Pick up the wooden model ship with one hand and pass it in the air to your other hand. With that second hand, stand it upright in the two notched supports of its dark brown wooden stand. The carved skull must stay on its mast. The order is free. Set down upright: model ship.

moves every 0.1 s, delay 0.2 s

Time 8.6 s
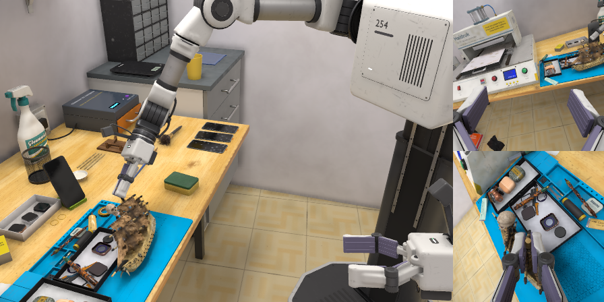C529 R435639451467566433440540569006e495538505 L540596347403515519523535591096e632519337

R514486486498493513500
R515494483498493515500
R516499482498492517500
R516500483498492517500
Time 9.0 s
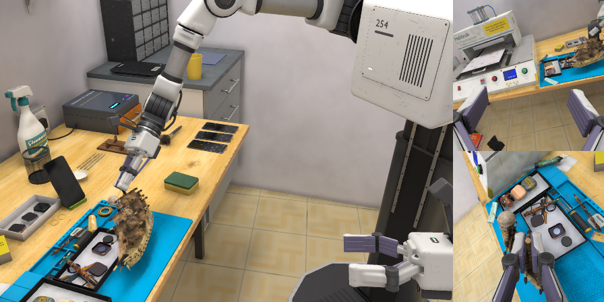C529 R439633446462559429429531564006e497533502 L540596347403515519523535591096e632519337

R516500484498491517500
R516499484498491517500
R516498484498491518500
R516499483498492518500
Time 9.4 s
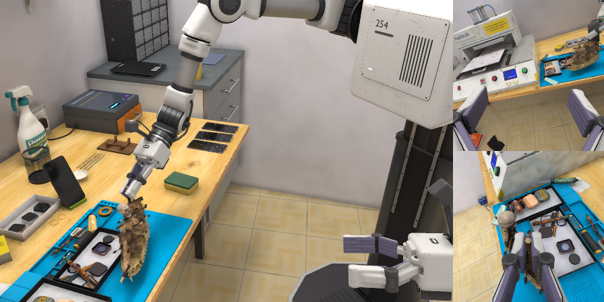C529 R445634439458549424417513554006e499536496 L540596347403515519523535591096e632519337

R517499483498492517500
R517499483498492517500
R517499483498491517500
R516501484497491517500
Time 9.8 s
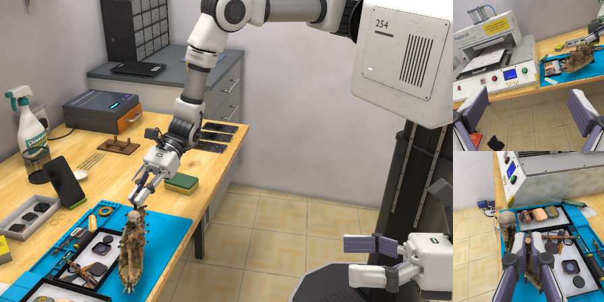C529 R451633431456537418411493545006e501540490 L540596346403515519523535591096e632519337

R515503485497492516500
R513508487498493514500
R508514492
R504518498499498503500
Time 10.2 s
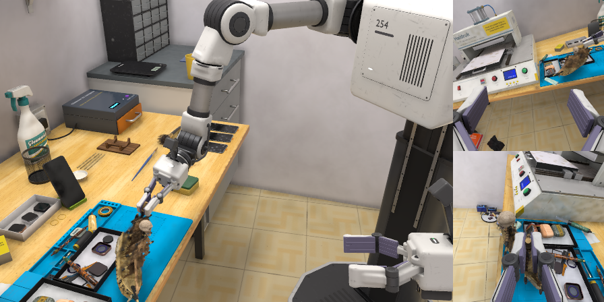C529 R457635424458526413410474535006e503547486 L540596347403515519523535591096e632519337

R501517502
R500511503
R500505502
hold
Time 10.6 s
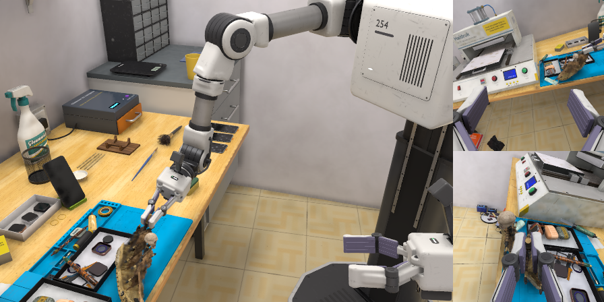C529 R458641424459524412410472534006e503554486 L540596347403515519523535591096e632519337

hold
hold
R500499501500500500528 L500499503500500500460
L495502507499502499460
L488505513497504498460
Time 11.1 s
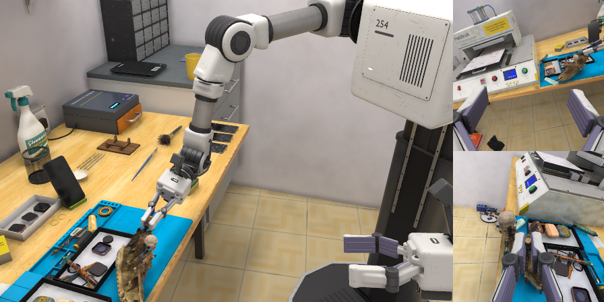C529 R458642424459524412410472534006e503555486 L540596347403515519523535591096e632519337

R501499502 L478509521495506497460
R501499503 L470513528494508495479
R503497509 L464516533493510494500
R507495516 L461517536493511494500
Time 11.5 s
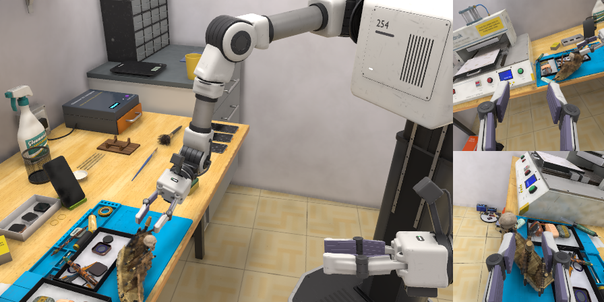C529 R458642424459524412410472534034e503555486 L534599352405518524530538588033e615516341

R512492527 L460518538493511494500
R516489534500499500500 L461518538493511494500
R519485537501494499500 L462518538492511494500
R522482534503487498500 L461518537492511494500
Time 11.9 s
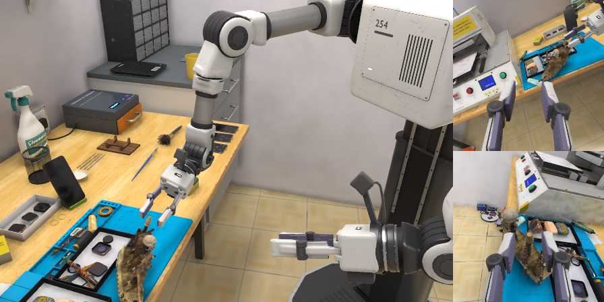C529 R461640431459524412410472534034e501550490 L518606366411529536546543578034e589516356

R521481527503483496500 L461519537492511493500
R519482520504481496500 L460519536492511493500
R518483516504480496500 L460518536492511494500
R517483515504480496540 L461518535492511494500
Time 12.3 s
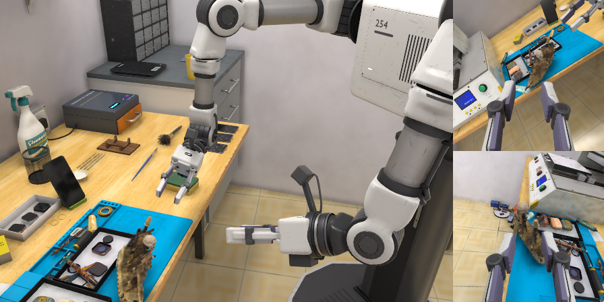C529 R469634443475529408405474518034e496539502 L503614381421541546561546565034e571519373

R517483516504480496540 L462518535492511494500
R518483516505479496540 L461518535492511494500
R518483516505480496535 L461518535492510494500
R518483516505480497500 L461517534492510494500
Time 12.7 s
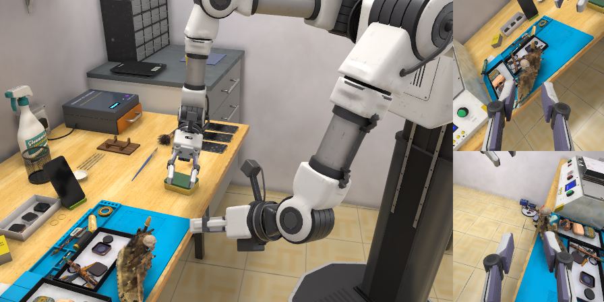C529 R476627449501534406403479492059e494532511 L487622396433552553574546549034e560527388

R517483516505480497500 L465516531493509495500
R517483516505480496500 L470513526494508496500
R517483516505480496500 L477510519495506497500
R518484516505480496500 L485506511496504498500
